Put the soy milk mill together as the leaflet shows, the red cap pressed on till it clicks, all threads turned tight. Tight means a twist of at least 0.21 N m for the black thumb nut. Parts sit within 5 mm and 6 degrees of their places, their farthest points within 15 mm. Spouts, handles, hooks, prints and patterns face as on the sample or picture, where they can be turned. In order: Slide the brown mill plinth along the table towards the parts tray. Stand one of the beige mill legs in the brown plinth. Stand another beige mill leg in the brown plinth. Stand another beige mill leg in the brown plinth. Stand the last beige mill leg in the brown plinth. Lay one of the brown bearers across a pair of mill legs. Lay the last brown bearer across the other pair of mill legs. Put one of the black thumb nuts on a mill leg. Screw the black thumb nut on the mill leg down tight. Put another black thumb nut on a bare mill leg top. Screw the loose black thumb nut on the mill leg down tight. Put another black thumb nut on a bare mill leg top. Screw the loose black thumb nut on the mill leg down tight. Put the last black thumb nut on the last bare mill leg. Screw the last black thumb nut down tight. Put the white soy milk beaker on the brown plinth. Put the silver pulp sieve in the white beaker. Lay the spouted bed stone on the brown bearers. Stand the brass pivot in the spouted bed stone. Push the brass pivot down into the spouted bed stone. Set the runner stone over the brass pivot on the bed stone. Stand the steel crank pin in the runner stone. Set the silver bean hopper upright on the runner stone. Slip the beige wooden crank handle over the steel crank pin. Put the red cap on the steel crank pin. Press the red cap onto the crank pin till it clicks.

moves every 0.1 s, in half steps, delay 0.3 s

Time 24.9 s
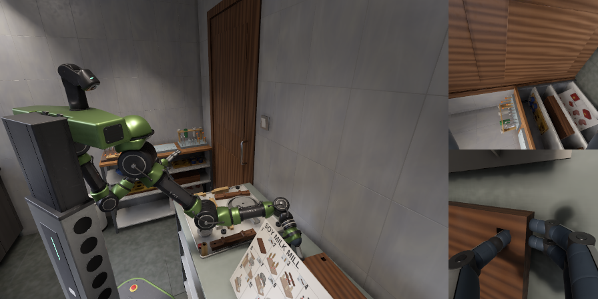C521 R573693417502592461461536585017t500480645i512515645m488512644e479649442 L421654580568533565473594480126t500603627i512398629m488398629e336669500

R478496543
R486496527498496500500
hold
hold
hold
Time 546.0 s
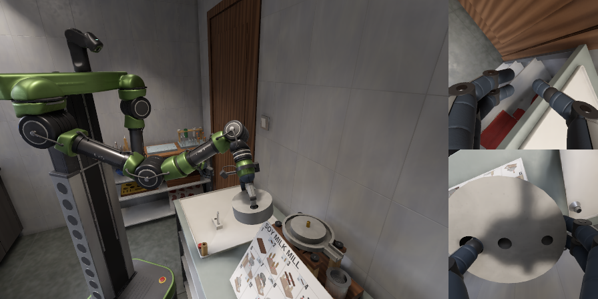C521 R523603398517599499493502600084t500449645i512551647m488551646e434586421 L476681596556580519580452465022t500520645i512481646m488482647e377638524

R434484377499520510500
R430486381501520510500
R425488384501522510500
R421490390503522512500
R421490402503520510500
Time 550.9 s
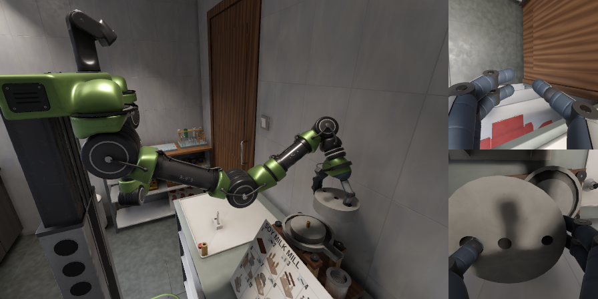C521 R593602402499600500456500590084t500449645i512551647m488551646e512587396 L421681583531580551584452524022t500520645i512481646m488482647e391638464

R484490532
R480510546
R477532557
R473550567
R470568570
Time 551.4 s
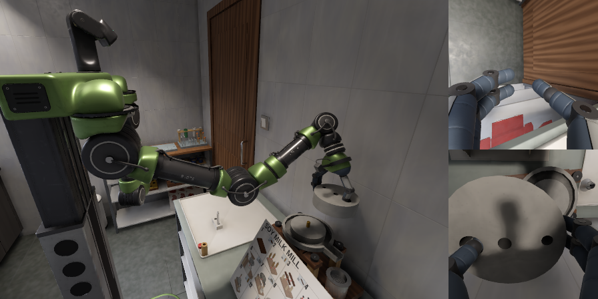C521 R592599405500600500456500590084t500449645i512551647m488551646e512586398 L421681583531580551584452524022t500520645i512481646m488482647e391638464

R470578570
R474584560
R479580547
R484568532
R488556519
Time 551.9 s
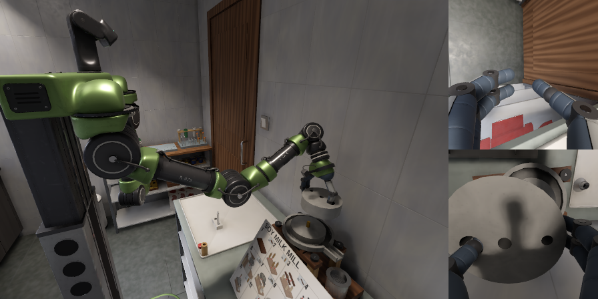C521 R587617420499600500456500590084t500449645i512551647m488551646e505593404 L421681583531580551584452524022t500520645i512481646m488482647e391638464

R493538510
R494524503
R494506500
hold
hold
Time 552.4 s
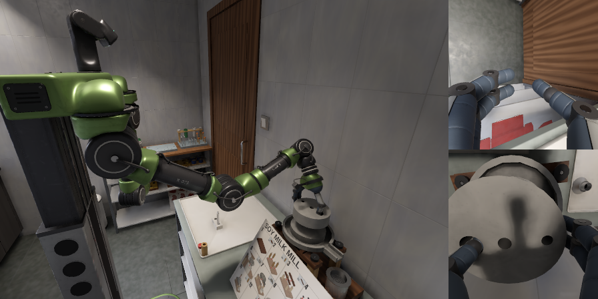C521 R585631425499600500456500590084t500449645i512551647m488551646e501598405 L421681583531580551584452524022t500520645i512481646m488482647e391638464

hold
R496494498
R494502500
R494506500
R494504500
R497502500
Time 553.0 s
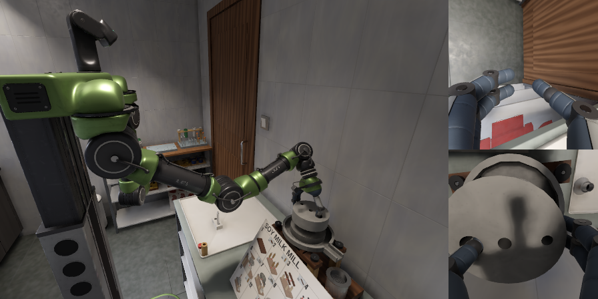C521 R585633425500600500456500590084t500449645i512551647m488551646e501598405 L421681583531580551584452524022t500520645i512481646m488482647e391638464

R496504498
R496510498
R496516498
R496516498
R497512500
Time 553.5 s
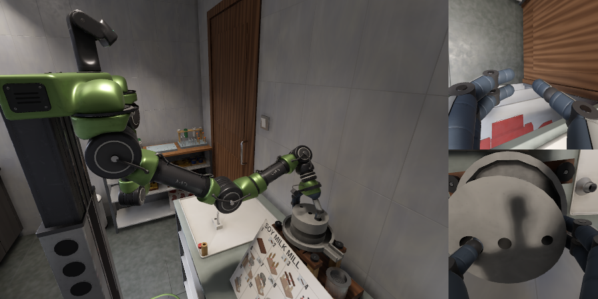C521 R585637426499600500456500590084t500449645i512551647m488551646e500600405 L421681583531580551584452524022t500520645i512481646m488482647e391638464

hold
R497494500
hold
hold
R496500498500500500500t500523498i500483499m500482499
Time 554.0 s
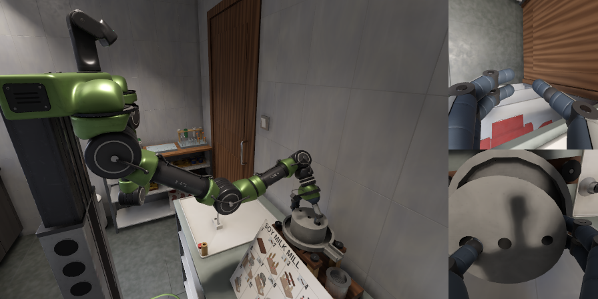C521 R585641426500600500457500590084t500449645i512551647m488551646e500600405 L421681583531580551584452524022t500520645i512481646m488482647e391638464

R496496498t500499500i500500501m500500501
Rt500499500i500501500m500501500
Rt500497500i500502500m500502500
Rt500497500i500503500m500503500
Rt500492500i500508500m500508500
Rt500492500i500507500m500506500
Rt500495501i500503500m500503500
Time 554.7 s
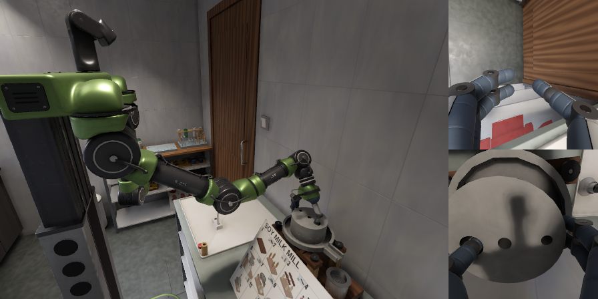C521 R585640426500600500456500590091t500445645i512554647m488554647e500600405 L421681583531580551584452524022t500520645i512481646m488482647e391638464

Rt500499501
R500500497
Rt500501500
R500500497
hold
hold
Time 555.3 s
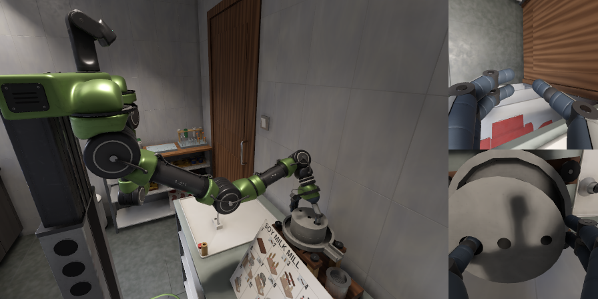C521 R585641426500600500456500590103t500439646i512559647m488559647e500600405 L421681583531580551584452524022t500520645i512481646m488482647e391638464

hold
R497482497
R497464497t500504500i500497500m500496500
R499434499t500512500i500489500m500488500
R499416499t500512500
R499410499t500512500i500489500m500488500
R499418501501500499500t500512500i500489500m500488500
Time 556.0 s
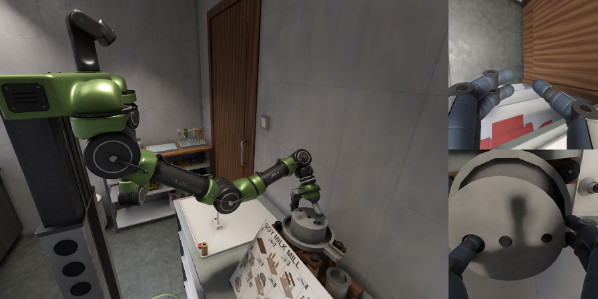C521 R585638425500600500456500590099t500441646i512558647m488557647e501599405 L421681583531580551584452524022t500520645i512481646m488482647e391638464

R505452517509496495500t500512500i500489500m500488500
R510488540519492488500t500512500i500489500m500488500
R516516570534488481500t500512500i500488500m500488500
R514526594546486476500t500512500i500488500m500488500
R510524612556488475500t500512500i500488500m500488500
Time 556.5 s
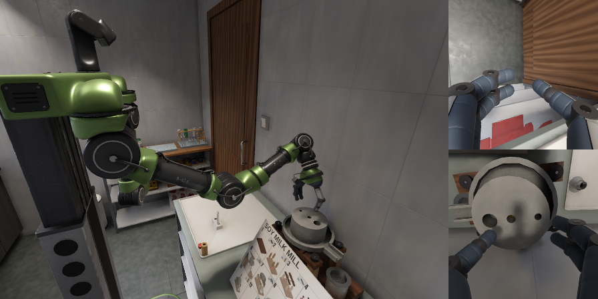C521 R586622428503600504455498589059t500462646i512539647m488537647e503595406 L421681583531580551584452524022t500520645i512481646m488482647e391638464

R499518622563490476500t500505500i500489500m500495500
R488508624570494481500t500505500i500494500m500495500
R475498622574500485500t500502500i500499500m500499500
R464490614574504491500t500510497i500494498m500492498
R456486605575508498500t500501500i500498500m500498500
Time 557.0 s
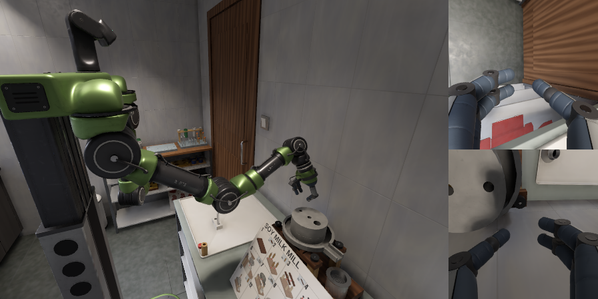C521 R588627450516591538446476581032t500475646i512524647m488525647e497603406 L421681583531580551584452524022t500520645i512481646m488482647e391638464

R448482593573512505500t500507497i500493498m500494498
R442480582573516511500t500497501i500500501m500501500
R439482569572518518500i500501500
R436486555569520523500m500502501
R435492542564520530500
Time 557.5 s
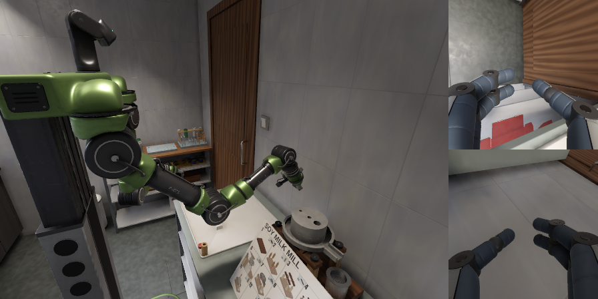C521 R581624474523558578448439560020t500482644i512519646m488519646e487614403 L421681583531580551584452524022t500520645i512481646m488482647e391638464

R433498531561520536500
R431506521558520541500
R429516512554520545500
R428526505548520551500
R426534501545518554500
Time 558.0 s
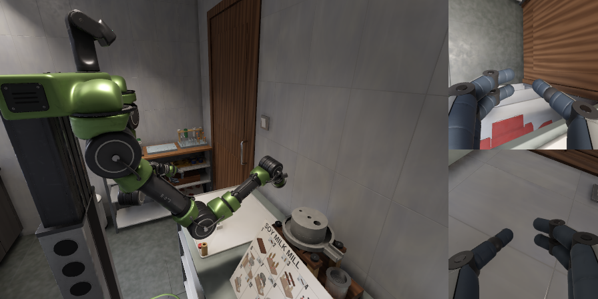C521 R567621486529521593471409529025t500478645i512521646m488521646e475624397 L421681583531580551584452524022t500520645i512481646m488482647e391638464

R424544495542516559500
R422550491539514562500
R418560489535510563500
R416564486532508563500
R410570486529506566500
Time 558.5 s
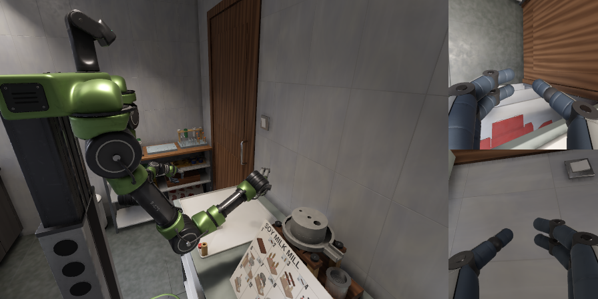C521 R552628487539502592512401497025t500478645i512521646m488521646e460632390 L421681583531580551584452524022t500520645i512481646m488482647e391638464

R407572483526504569500
R401574483524500569500
R399576480522498570500
R393576480519494570500
R392574479519492570500
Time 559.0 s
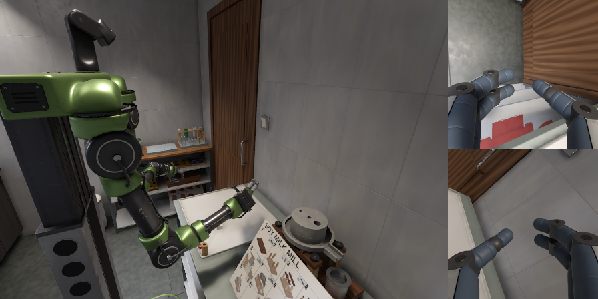C521 R533642484544502590556421474025t500478645i512521646m488521646e446637381 L421681583531580551584452524022t500520645i512481646m488482647e391638464

R389570478518488568500
R387564477516488567500
R395556476514486561500
R406546476513486554500
R426534479509488541500
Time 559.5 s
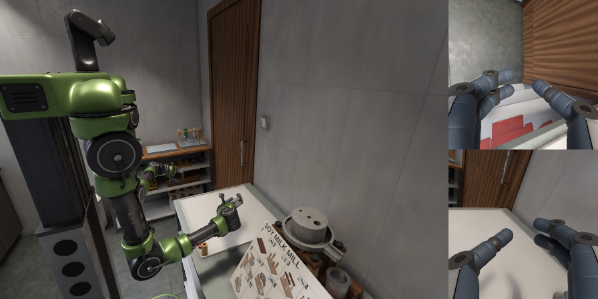C521 R510658480537510592588464469025t500478645i512521646m488521646e434638373 L421681583531580551584452524022t500520645i512481646m488482647e391638464

R448522486506492530500
R469512491
hold
R496500498501498501500
R499498499
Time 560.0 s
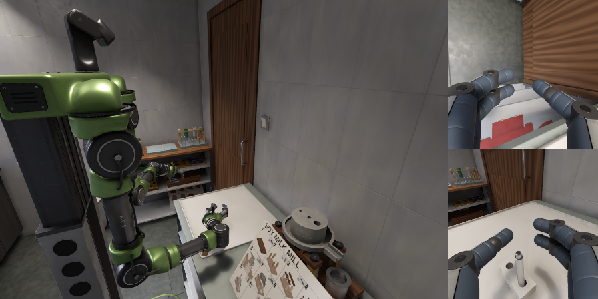C521 R493667476525514596597499475025t500478645i512521646m488521646e428638369 L421681583531580551584452524022t500520645i512481646m488482647e391638464

hold
R500500497
R502512496
R503526494
R503544494
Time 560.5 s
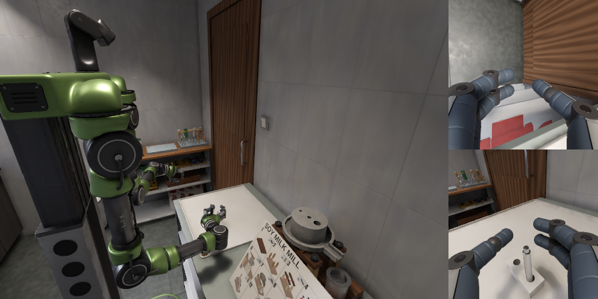C521 R492668476524514596597500476025t500478645i512521646m488521646e428638369 L421681583531580551584452524022t500520645i512481646m488482647e391638464

R502554496
R500552497
R499542499
R499524499
hold
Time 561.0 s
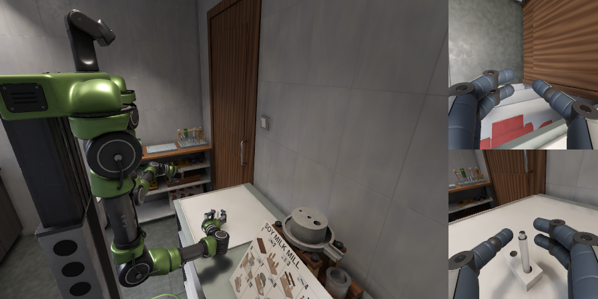C521 R493676476524514596597500476025t500478645i512521646m488521646e431638371 L421681583531580551584452524022t500520645i512481646m488482647e391638464

hold
Rt500503500i500496500m500496500
Rt500504500
Rt500504500i500496500m500495500
Rt500504500i500496500m500495500
Rt500504500i500496500m500495500
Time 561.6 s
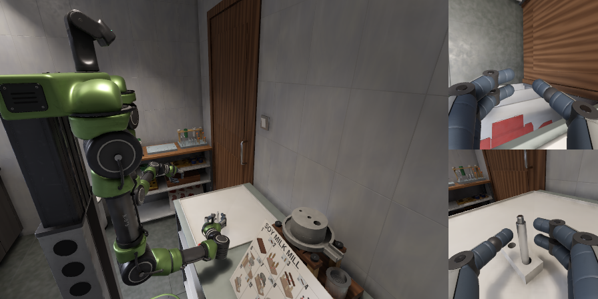C521 R493679476524514596597500476023t500479645i512520646m488520646e432638372 L421681583531580551584452524022t500520645i512481646m488482647e391638464

Rt500504500i500496500m500495500
Rt500504500i500496500m500495500
Rt500504500i500496500m500495500
Rt500499500i500495500m500500499
Rt500506498i500496499m500495498
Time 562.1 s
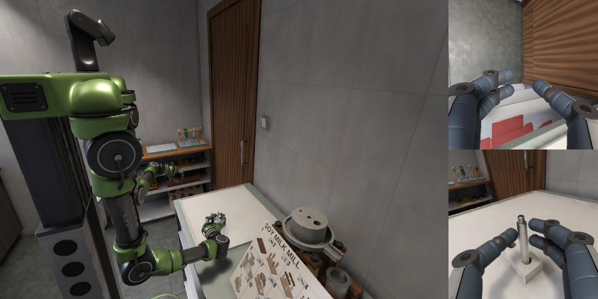C521 R493679476524514596597500476011t500485645i512514646m488513647e432638372 L421681583531580551584452524022t500520645i512481646m488482647e391638464

Rt500520490i500486494m500484493
Rt500532481i500478488m500475488
Rt500534477i500474485m500472485
Rt500532479i500473485
Rt500530480m500471484
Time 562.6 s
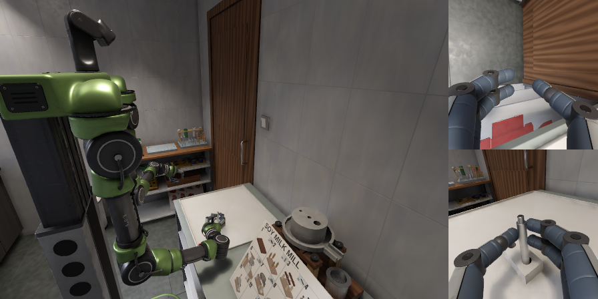C521 R493679476524514596597500476006t500488645i512511647m488511646e432638372 L421681583531580551584452524022t500520645i512481646m488482647e391638464

Rt500530481i500472484
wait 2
R499488499
R499476499
R499464499
R499454499
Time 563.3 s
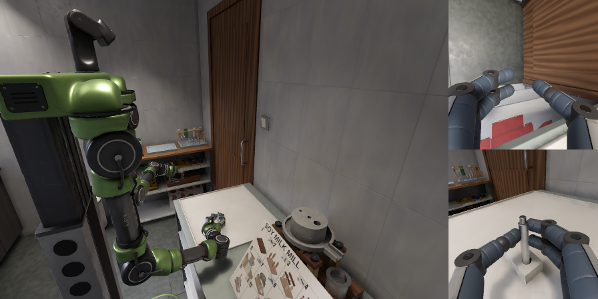C521 R493679476524514596597500476004t500490643i512512646m488511646e432638372 L421681583531580551584452524022t500520645i512481646m488482647e391638464

R502436496501502499500
R506416495500504500500t500529482
R517396486500510500500
R532384481500516500500
R547384472501524499500
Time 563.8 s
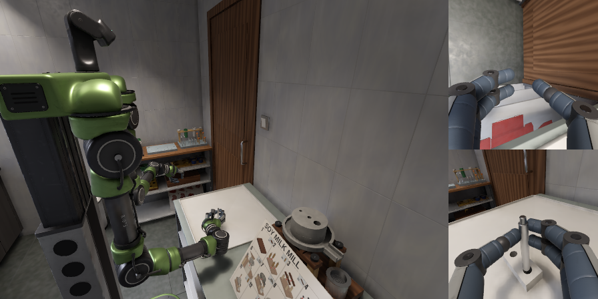C521 R493670476525514596597500475004t500490643i512512646m488511646e428638370 L421681583531580551584452524022t500520645i512481646m488482647e391638464

R562390466501530499500
R573398461500536500500
R580408457500540500500
R588416453500542500500
R592426452500544500500
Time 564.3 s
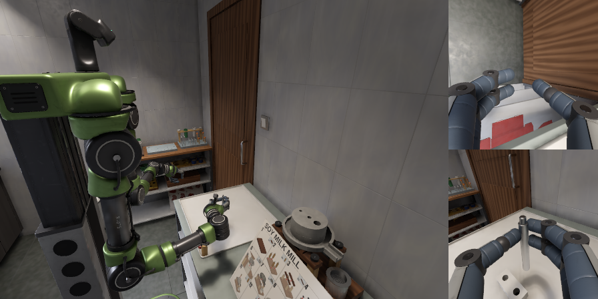C521 R503647471539514591592499461004t500490643i512512646m488511646e424638367 L421681583531580551584452524022t500520645i512481646m488482647e391638464

R595432452500546500500
R595440452500548500500t500529483i500471483m500470483
R595448452500548500500
R595452452499546499500
R595456452499546499500
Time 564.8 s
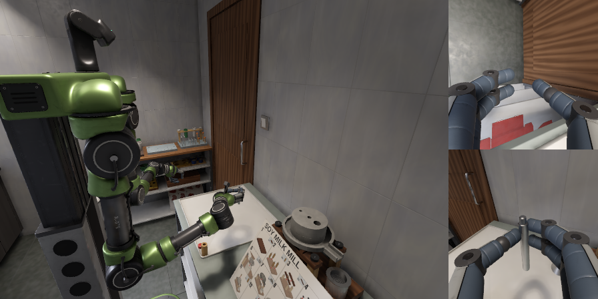C521 R523630461565516574575499434004t500490643i512512646m488511646e425638369 L421681583531580551584452524022t500520645i512481646m488482647e391638464

R596462450499546499500
R596466450500548500500
R595470452500548500500
R595472452500548500500
R596476453499546499500
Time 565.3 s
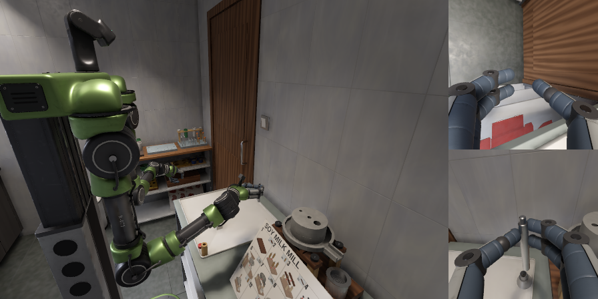C521 R544621450586516548549499413005t500490643i512511646m488511646e432638372 L421681583531580551584452524022t500520645i512481646m488482647e391638464

R596480453497546500500
R596484453499546501500
R589490457499542501500
R577496463500538500500
R559504472499528499500
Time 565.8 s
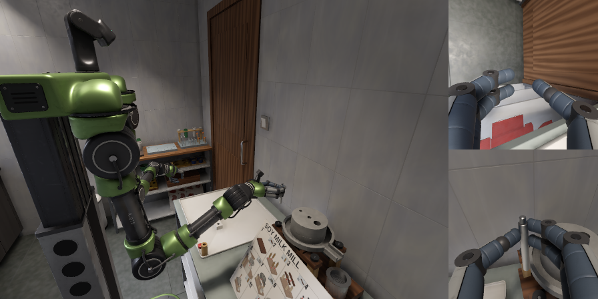C521 R566616439597516516517498401005t500490643i512511646m488511646e444637378 L421681583531580551584452524022t500520645i512481646m488482647e391638464

R539508480499520499500t500528484i500471482
R519508488
hold
hold
hold
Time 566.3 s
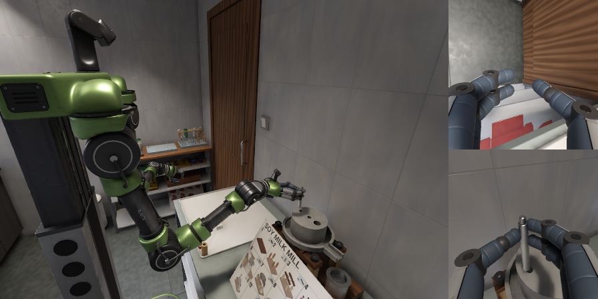C521 R580616432599516493494497400005t500489644i512511646m488511646e451636382 L421681583531580551584452524022t500520645i512481646m488482647e391638464

R499504499501502501500
R499512499
R499516499
R497518497501500501500
R497518497
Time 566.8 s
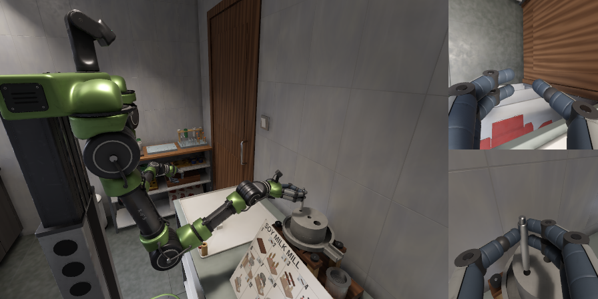C521 R581617432598516492492498400005t500489644i512511646m488511646e452636382 L421681583531580551584452524022t500520645i512481646m488482647e391638464

R497518497
hold
R499514499
hold
hold
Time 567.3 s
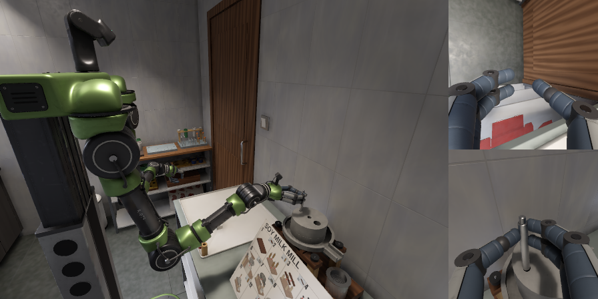C521 R580619432598516492492498400005t500489644i512511646m488511646e451636382 L421681583531580551584452524022t500520645i512481646m488482647e391638464

R501508499
R500502497
R500496497
R500492497
R499492499
hold
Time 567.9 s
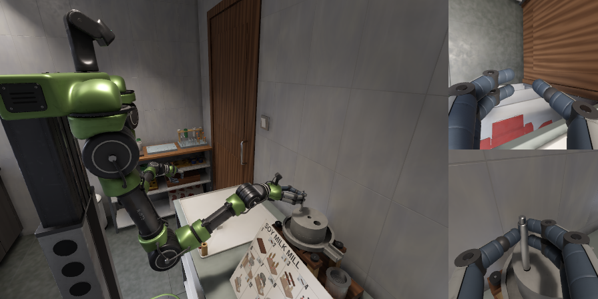C521 R581619432598516492492498400005t500489644i512511646m488511646e451636382 L421681583531580551584452524022t500520645i512481646m488482647e391638464

R496494498
hold
hold
R499504499
R499510499
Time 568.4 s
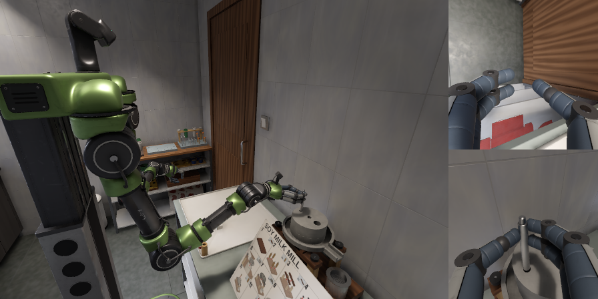C521 R581619432598517492492498400005t500489644i512511646m488511646e451636382 L421681583531580551584452524022t500520645i512481646m488482647e391638464

R499514499
R497514497
R497512497
R497508497499500501500t500528485i500471482m500470482
hold
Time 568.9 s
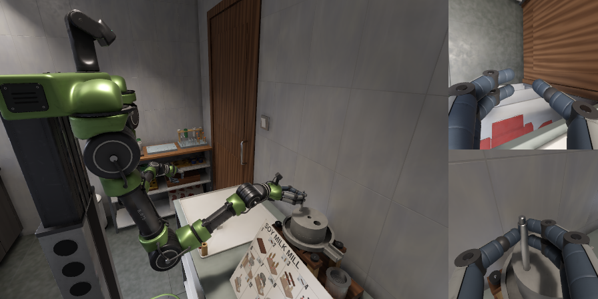C521 R581620432598517492492498400005t500489644i512511646m488511646e451636382 L421681583531580551584452524022t500520645i512481646m488482647e391638464

hold
R501506499
R500508497
R499516499
R497526497
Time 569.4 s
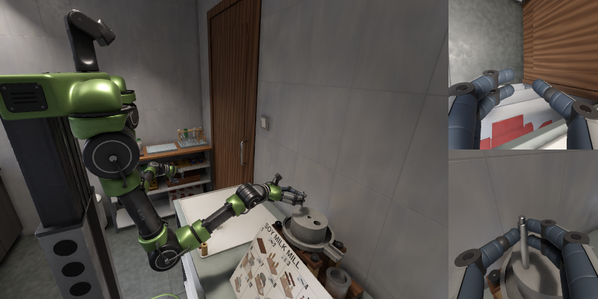C521 R581620432598517492492497400005t500489644i512511646m488510646e451636381 L421681583531580551584452524022t500520645i512481646m488482647e391638464

R499534499
R500542497
R500544497
R500542497
R500534497
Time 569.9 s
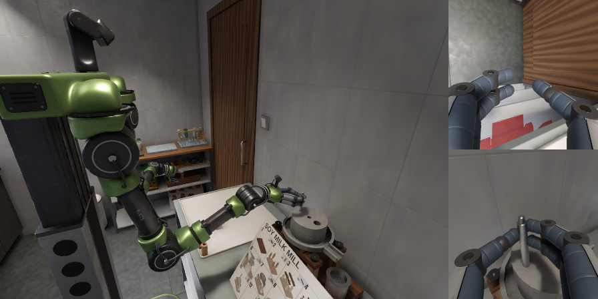C521 R580624432598516492492498400005t500488644i512510646m488510646e450636381 L421681583531580551584452524022t500520645i512481646m488482647e391638464

hold
hold
hold
R499506499
R499500499t500523489i500478488m500478489
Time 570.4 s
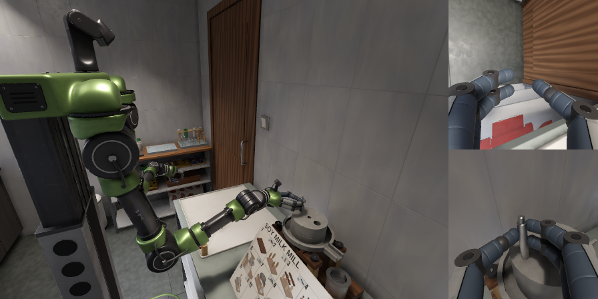C521 R580627432598516492492498400005t500488644i512510645m488510646e449636381 L421681583531580551584452524022t500520645i512481646m488482647e391638464

R500498497t500508497i500492497m500492497
Rt500499500i500501500m500501500
Rt500498500i500502500m500502500
Rt500497500i500503500m500503500
Rt500496500i500504500m500504500
R499498499t500491500i500508500m500509500
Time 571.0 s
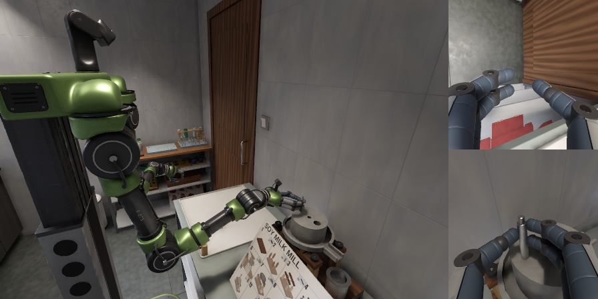C521 R581627432598517492492497400010t500486645i512513646m488512646e449636381 L421681583531580551584452524022t500520645i512481646m488482647e391638464

Rt500493500
Ri500506500
hold
hold
hold
R494498500 L507488490t500505501i500495501m500494500
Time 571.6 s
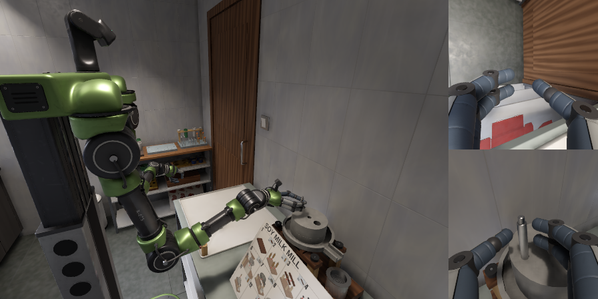C521 R581627432598517492492497400027t500477645i512521646m488521646e449636381 L421681583531580551584452524022t500520645i512481646m488482647e391638464

R490496498 L520478481499502501500t500507501i500493501m500492500
R486496500 L544472462497506506500
R483494500 L565472444494510508500i500496500
R479494501 L586474427493514510500
R475492499 L596478418491514508500
R470490501 L603482414491516508500
